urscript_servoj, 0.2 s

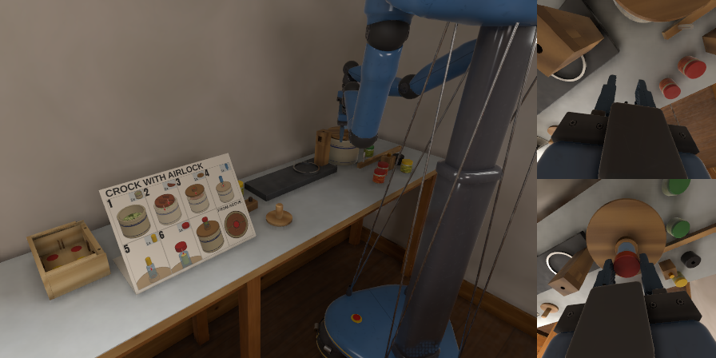R joints -21 47 55 0 -101 11, 650 -3 1016, 0 0 -100, 17 -99 0, 43. L joints -19 12 101 0 -110 -2, 487 73 956, 5 -2 -100, -37 -93 0, 34. Torso joints 769. Base. Camera -832 822 1487, 86 -25 -45, -27 -96 1
servoj([-0.3590, 0.8142, 0.9590, -0.0047, -1.7711, 0.1877]) # right
rq_move(139) # right
servoj([-0.3369, 0.2127, 1.7682, 0.0025, -1.9249, -0.0366]) # left
rq_move(162) # left
set_torso([0.769])
set_base([0.000, 0.000, 0.0000])

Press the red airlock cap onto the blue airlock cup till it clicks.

servoj([-0.3590, 0.8141, 0.9613, -0.0046, -1.7728, 0.1877]) # right
rq_move(174) # right
servoj([-0.3373, 0.2127, 1.7669, 0.0023, -1.9238, -0.0363]) # left
